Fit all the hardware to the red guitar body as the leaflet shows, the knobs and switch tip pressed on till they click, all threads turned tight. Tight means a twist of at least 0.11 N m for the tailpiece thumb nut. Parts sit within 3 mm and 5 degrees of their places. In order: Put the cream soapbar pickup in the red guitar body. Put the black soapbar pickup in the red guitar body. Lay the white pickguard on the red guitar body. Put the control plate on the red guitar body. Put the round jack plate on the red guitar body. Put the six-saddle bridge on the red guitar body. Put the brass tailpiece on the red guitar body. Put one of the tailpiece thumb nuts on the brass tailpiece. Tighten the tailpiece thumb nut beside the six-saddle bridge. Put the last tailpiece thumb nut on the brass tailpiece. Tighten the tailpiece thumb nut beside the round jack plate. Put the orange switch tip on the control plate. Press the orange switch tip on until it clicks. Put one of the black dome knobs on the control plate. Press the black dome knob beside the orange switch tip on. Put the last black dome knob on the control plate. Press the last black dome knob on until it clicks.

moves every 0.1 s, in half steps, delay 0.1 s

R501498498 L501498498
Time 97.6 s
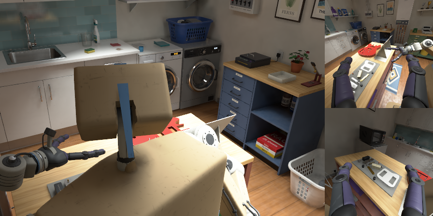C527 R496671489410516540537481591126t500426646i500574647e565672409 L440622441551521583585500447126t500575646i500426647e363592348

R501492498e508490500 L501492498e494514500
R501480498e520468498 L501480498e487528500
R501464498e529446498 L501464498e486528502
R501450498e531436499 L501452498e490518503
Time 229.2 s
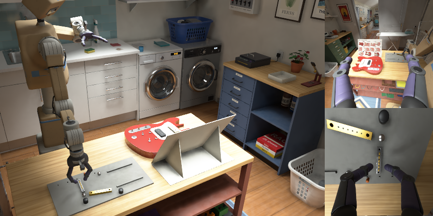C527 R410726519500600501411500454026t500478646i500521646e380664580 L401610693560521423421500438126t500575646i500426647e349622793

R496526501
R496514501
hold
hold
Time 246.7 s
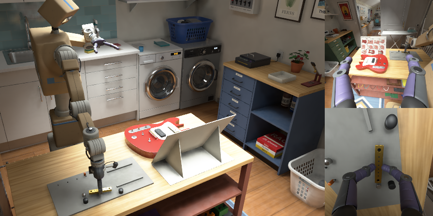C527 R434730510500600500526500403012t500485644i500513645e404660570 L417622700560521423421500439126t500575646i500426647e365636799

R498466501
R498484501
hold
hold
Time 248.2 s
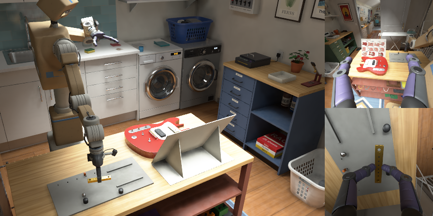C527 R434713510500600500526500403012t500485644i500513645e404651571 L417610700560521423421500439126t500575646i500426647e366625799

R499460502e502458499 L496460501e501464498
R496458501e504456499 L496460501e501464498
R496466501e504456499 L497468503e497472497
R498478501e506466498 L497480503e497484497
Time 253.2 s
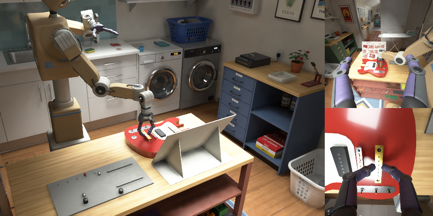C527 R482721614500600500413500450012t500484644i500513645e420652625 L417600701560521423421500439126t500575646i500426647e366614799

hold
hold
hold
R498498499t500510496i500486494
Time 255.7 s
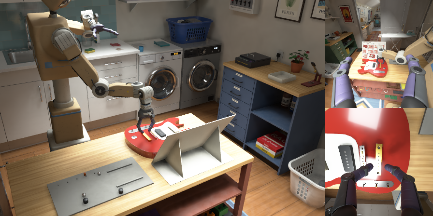C527 R482713614501600499414500450026t500478646i500521646e419653621 L417600701560521423421500439126t500575646i500426647e366614799

hold
hold
Rt500497501i500502501
Rt500485504i500515504
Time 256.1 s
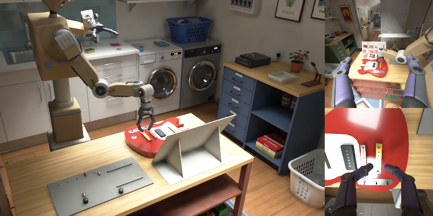C527 R482712614500600500413500450027t500478646i500522646e419653620 L417600701560521423421500439126t500575646i500426647e366614799

Rt500468504i500534504
Rt500454499i500545500
Rt500462496i500539496
hold
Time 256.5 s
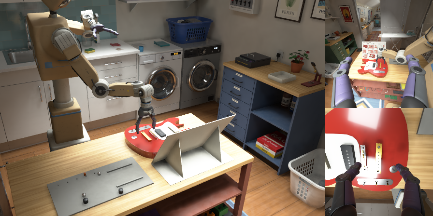C527 R482712614500600500413500450114t500433648i500564650e419653620 L417600701560521423421500439126t500575646i500426647e366614799

hold
hold
hold
hold
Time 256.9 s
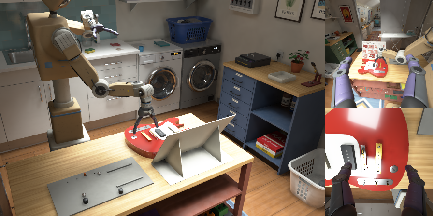C527 R482712614500600500413500450126t500426646i500574647e419653620 L417600701560521423421500439126t500575646i500426647e366614799

R487490479498494499500t500512500i500488500
R477486453498486499500
R465490427497478497500t500511500i500489500
R456494411497472497500t500507499i500490499
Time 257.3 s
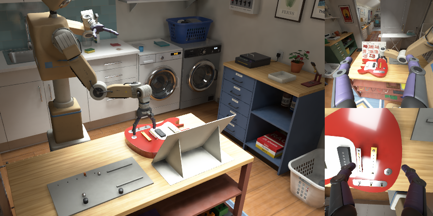C527 R479711608501600498417500444110t500436647i500563647e417654616 L417600701560521423421500439126t500575646i500426647e366614799

R446496397495466497500t500506500i500489500
R440496393495462497500t500505500i500489500
R431498391498458499500t500506500i500488499 L496498501
R427498397498456501500t500507500i500488496
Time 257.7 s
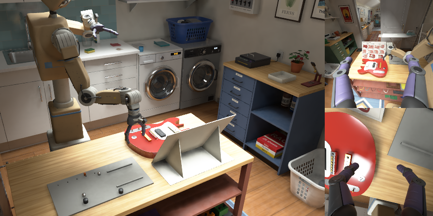C527 R465710582505600497438501421088t500444646i500549647e403659605 L417600700560521423421500439126t500575646i500426647e366614799

R423498398498454501500t500508500i500488491
R419498399498452501500t500508500i500486485
R414496405499452502500t500508497i500489488
R409498409499450504500t500508494i500490493
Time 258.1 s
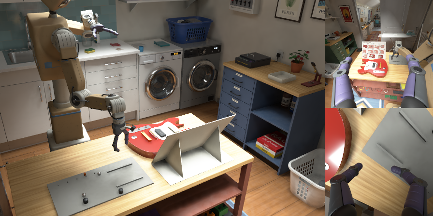C527 R451710563506600498465500406063t500453646i500533635e396660603 L417600700560521423421500439126t500575646i500426647e365614799

R404504412500448506500t500508491i500491498
R409514423500452506500t500511488i500494499
R427538441498462507500t500511489i500495499
R451560463497474505500t500509493
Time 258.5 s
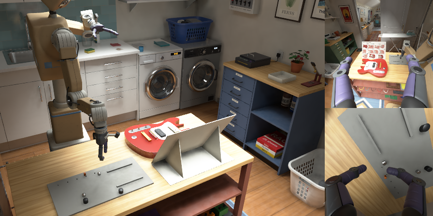C527 R431713545502600501500501400042t500466635i500524631e392660600 L417600700560521423421500439126t500575646i500426647e365614799

R474562485499486502500t500506497i500499500
R491552497t500505499
R498530501t500502501
R498508501498500501500t500503500
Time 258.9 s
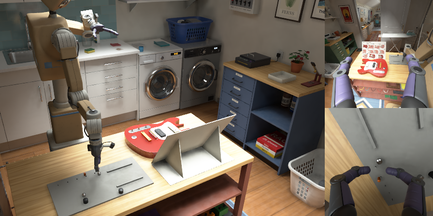C527 R426726542500600501509501400032t500474630i500523631e394660600 L417600701560521423421500439126t500575646i500426647e365614799

R498498501498500501500
hold
Rt500501500
hold
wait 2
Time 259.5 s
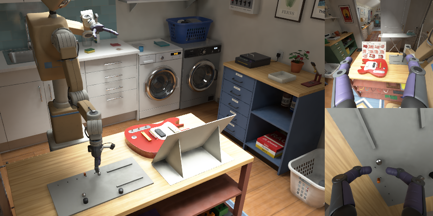C527 R426726542500600500509500400029t500477630i500523631e394660600 L417600700560521423421500439126t500575646i500426647e365614799

hold
R498524501
R500550500
R500548500
R498530501
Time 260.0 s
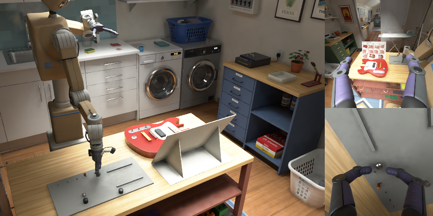C527 R427733542500600500509500400029t500477630i500523631e396659600 L417600700560521423421500439126t500575646i500426647e365614799

R497514503
hold
R498496501
hold
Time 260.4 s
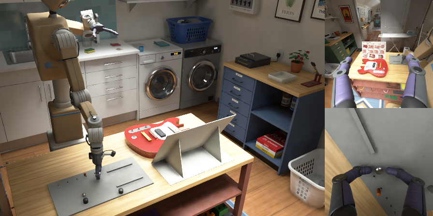C527 R427736542500600500509500400029t500477630i500523631e397659599 L417600701560521423421500439126t500575646i500426647e365614799

hold
hold
Rt500511500i500488500
Rt500501499i500497499
Rt500504498i500493497
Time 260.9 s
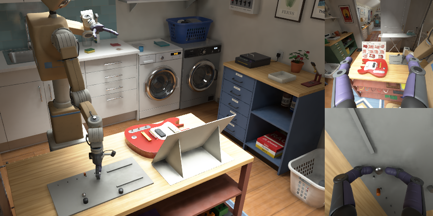C527 R427736542500600500509500400017t500483630i500517631e397659599 L417600700560521423421500439126t500575646i500426647e365614799

Rt500501500i500495500
Rt500508501i500496501
Rt500503501i500497501
Rt500499499i500498499
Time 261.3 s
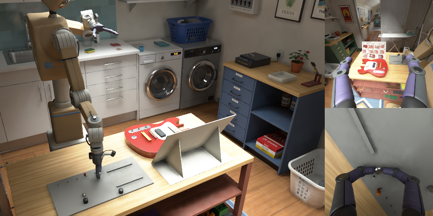C527 R427736542500600500509500400013t500485630i500515631e397659599 L417600700560521423421500439126t500575646i500426647e365614799

Rt500501497i500492495
Rt500506495i500487492
Rt500508496
Rt500509496i500488494
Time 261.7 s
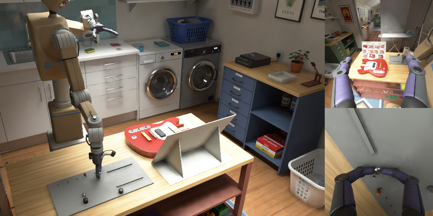C527 R427737542500600500509500400012t500484629i500512629e397659599 L417600700560521423421500439126t500575646i500426647e365614799

hold
hold
R498488501
R498478501
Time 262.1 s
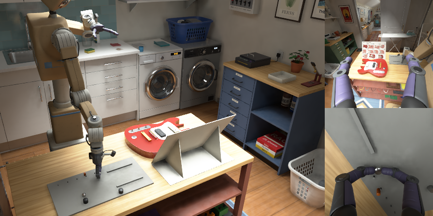C527 R427736542500600500509500400011t500485629i500512629e397659599 L417600700560521423421500439126t500575646i500426647e365614799

R496470501
R496464501
R496474501
hold
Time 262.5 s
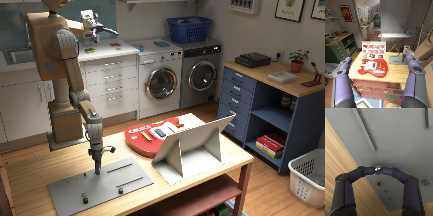C527 R427730542500600500509499400011t500485629i500512629e396660600 L417600700560521423421500439126t500575646i500426647e365614799

R498496501
hold
hold
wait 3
R499472502
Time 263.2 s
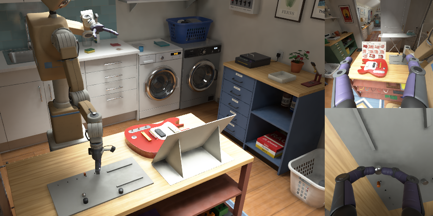C527 R427730542500600500509500400011t500485629i500512629e395660600 L417600700560521423421500439126t500575646i500426647e365614799

R501442504500502500500
R511418515501508498500
R525412534501516496500
R548434563501530491500
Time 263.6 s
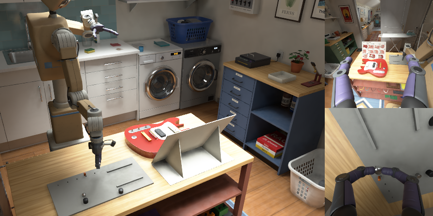C527 R428720543501600499506499400011t500485629i500512629e393660600 L417600700560521423421500439126t500575646i500426647e365614799

R571462587501544489500
R582484598501550489500
R588492603500550492500
R587496601500548494500
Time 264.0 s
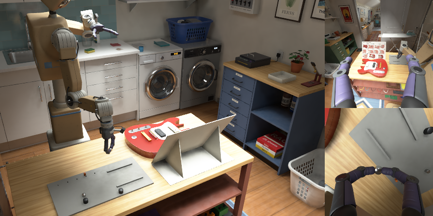C527 R442711559507600497478499402011t500485629i500512629e390662604 L417600701560521423421500439126t500575646i500426647e365614799

R587496599501548496500
R588496596504548499500
R590496596504548501500
R590496596505546503500
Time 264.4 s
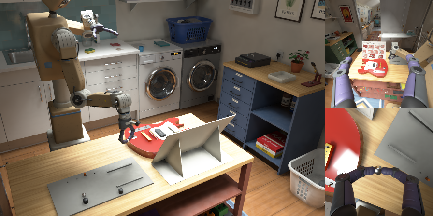C527 R462711580507600495445499416011t500485629i500512629e398660605 L417600700560521423421500438126t500575646i500426647e366614799

R586498591506544505500
R578506578508540506500
R566518564509532503500
R540532542507520502500
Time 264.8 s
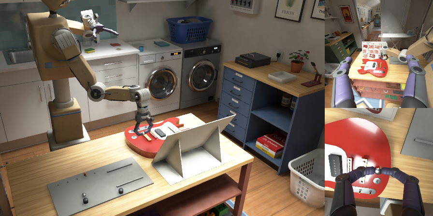C527 R481712599501600497421499439011t500485629i500512629e419653614 L418600701560521423421500438126t500575646i500426647e366614799

R516538524502510499500
R504524511
hold
hold
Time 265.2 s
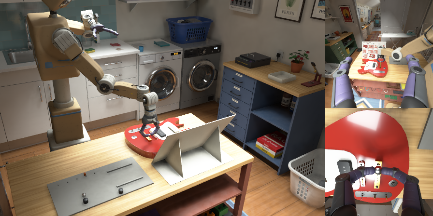C527 R487719605499600500415499447011t500485629i500512629e427647622 L417600701560521423421500438126t500575646i500426647e366614799

hold
hold
hold
hold
R496506499502500501500
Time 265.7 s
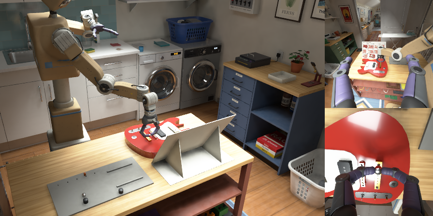C527 R487719605500600500415500447011t500485629i500512629e427647622 L417600701560521423421500439126t500575646i500426647e366614799

R496512499
R496510499
R496506501
R496504501
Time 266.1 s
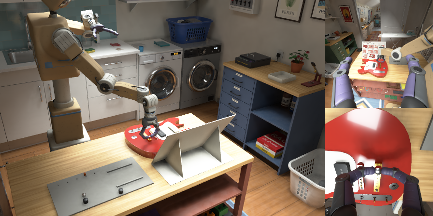C527 R487722605499600501415500447011t500485629i500512629e428646622 L417600700560521423421500439126t500575646i500426647e366614799

R498504501
hold
hold
hold
hold
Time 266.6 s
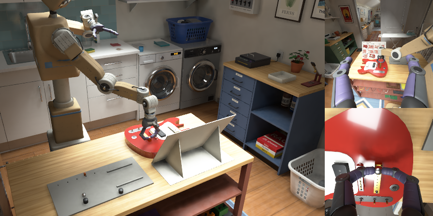C527 R487723605499600501415500447011t500485629i500512629e428646622 L417600701560521423421500439126t500575646i500426647e366614799

R496498501500508500500
R496498501500546500500
R498498499500586500500
R498496499500604500500
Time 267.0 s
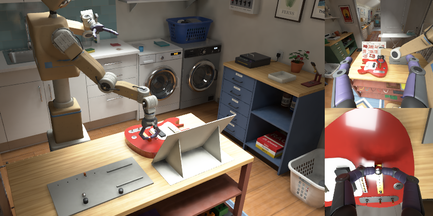C527 R487724605500600501405500468011t500485629i500513629e429645623 L417600701560521423421500439126t500575646i500426647e366614799

R498496501501608502500e527470506
R498496501499610502500
R498496499499610502500
R498496499499610502500
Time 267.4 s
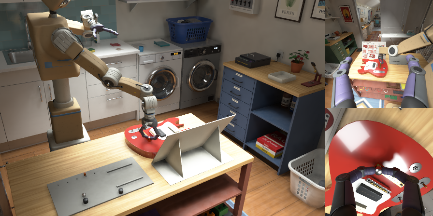C527 R487724605500600501417499555011t500485629i500513629e435638625 L417600701560521423421500439126t500575646i500426647e366614799

R498496499498602501500
R498496499500564500500
R498496499500524500500
hold
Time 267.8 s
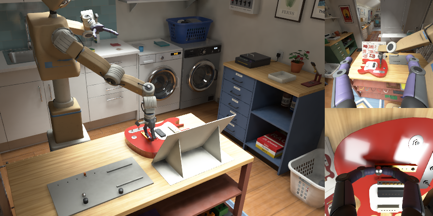C527 R487724605500600501453499588011t500485629i500513630e438635625 L417600701560521423421500439126t500575646i500426647e366614799

hold
Rt500505498i500489495
Rt500502499i500496498
Rt500499500i500501500
Rt500497500i500503500
R498496499t500495500i500504500
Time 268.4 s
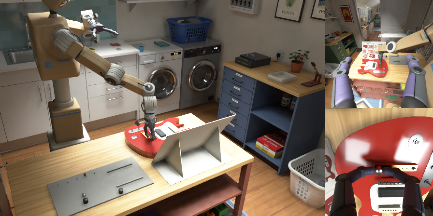C527 R487724605500600501453499588014t500484629i500515630e438635625 L417600701560521423421500439126t500575646i500426647e366614799

Rt500494500i500505500
Rt500497501i500506501
Ri500503501
R496494501500492500500
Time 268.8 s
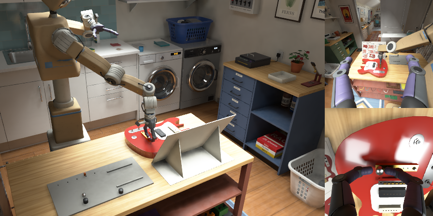C527 R487724605500600501453499588025t500479630i500521631e438635625 L417600700560521423421500439126t500575646i500426647e366614799

R496494501500454500500
R496496501500414500500
R494496500501396498500
R494496500501392498500
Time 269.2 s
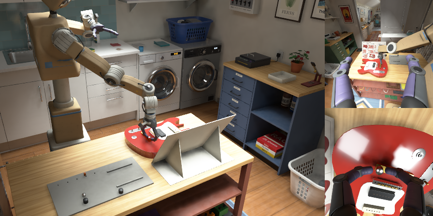C527 R487724605499600501420499560025t500479630i500521631e437636625 L417600701560521423421500439126t500575646i500426647e366614799

R496496501501392498500
R496496501499390498500
R496496501499390498500
R496498501501392498500
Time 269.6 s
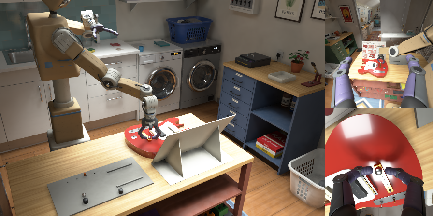C527 R487724605499600501401499483025t500479630i500521631e433641625 L417600700560521423421500439126t500575646i500426647e366614799

R496496501502392499500
R496496501502394499500
R496496499501392498500
R496496499501392498500
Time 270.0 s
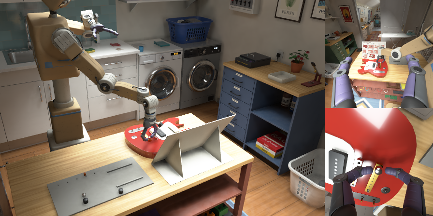C527 R487724605499600501445500417025t500479630i500521631e428646622 L417600701560521423421500439126t500575646i500426647e366614799

R496496499501394498500
R498496501501390498500
R498496501503394497500
R498496501504396499500
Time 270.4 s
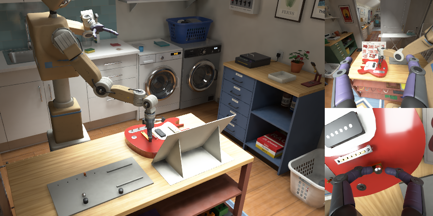C527 R487724605499600500522500403025t500479630i500521631e423650619 L417600700560521423421500439126t500575646i500426647e366614799

R496496499502392499500
R498496499501392498500
R498496501501392498500
R496496501502394499500
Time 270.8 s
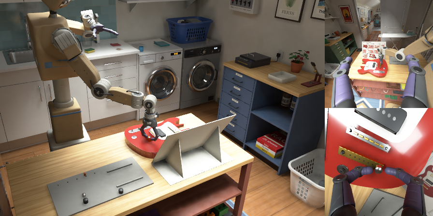C527 R487724605499600500586501449025t500479630i500521631e421651615 L417600700560521423421500439126t500575646i500426647e366614799

R496496501502394499500e513486473
R498496501502392499500
R496496501504394499500
R496496501504392499500
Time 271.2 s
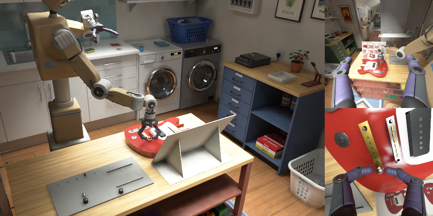C527 R487724605499600500596501527025t500479630i500521631e423649610 L417600700560521423421500439126t500575646i500426647e365614799

R496496501502390499500
R496494501502394499500
R496494501502394499500
R496496499502394499500
